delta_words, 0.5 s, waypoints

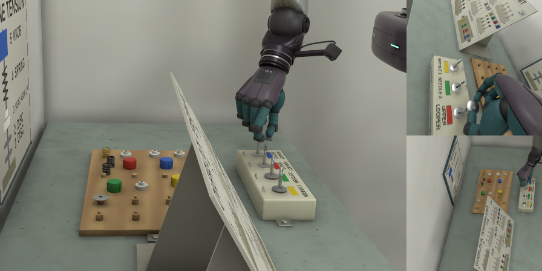R 132 345 1065, 0 100 -1, -47 -1 -88, 10, tips 18 29 107, 18 63 108, 7 45 63, -10 42 56, -22 42 51. Base. Camera 423, 2 30 95, 100 -5 0

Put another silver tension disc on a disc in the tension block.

R right 1 down 4 tipaway 0 close 10t499502497i501495498m500500500r500500500l500500500 B500500500
